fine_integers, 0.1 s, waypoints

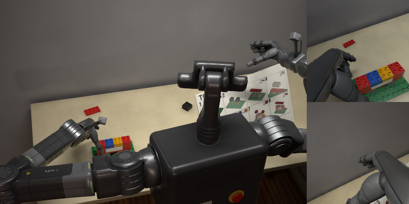R 370 -335 384, 51 74 -43, 82 -57 -1, 96, tips 15 -12 123, 21 106 124, 4 106 125, -13 107 122, -28 104 102. L 408 219 93, 0 -42 -91, -99 10 -5, 72, tips 15 12 123, 16 -106 124, 6 -44 75, -10 -40 66, -21 -39 59. Base. Camera -701 433 1297, 69 -26 -67, -33 -94 3
36959,-33495,38370,-20444,-10643,-12838,9600,1495,-1203,12307,2112,10565,12424,395,10633,12532,-1255,10669,12163,-2815,10436,10223,40796,21857,9346,18771,-20971,4631,7176,1509,1200,12308,1565,-10597,12364,579,-4356,7540,-970,-4032,6577,-2136,-3886,5942,0,0,0

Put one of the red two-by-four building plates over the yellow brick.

36932,-33475,38377,-20463,-10637,-12841,9600,1492,-1200,12307,2112,10562,12425,393,10631,12533,-1256,10666,12164,-2816,10434,10224,42004,21703,10109,18770,-20973,4630,5872,1508,202,12507,1464,-9497,12564,569,-4353,7455,-972,-4032,6581,-2073,-3896,5883,-2,-39,-3
